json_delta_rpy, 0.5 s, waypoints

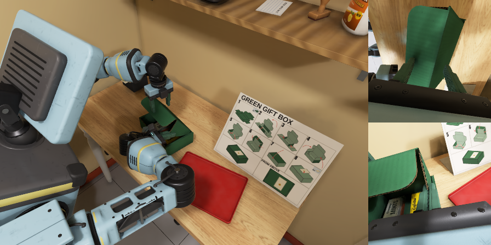R 577 6 126, 94 -5 -34, -6 -100 0, 2. L 598 113 201, 0 0 -100, 100 -6 0, 65. Base. Camera 199 -551 902, 43 54 -72, 78 -62 0

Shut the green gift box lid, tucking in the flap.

{"right": {"position": {"x": 1.4, "y": -0.6, "z": 1.0}, "rotation": {"roll": -0.1, "pitch": 0.1, "yaw": -0.4}, "grip": 0.00}, "left": {"position": {"x": 9.8, "y": -0.1, "z": -23.4}, "rotation": {"roll": 0.9, "pitch": 10.4, "yaw": -0.1}, "grip": 0.48}, "base": {"forward": 0.1, "left": 0.0, "turn_left": 0.0}}
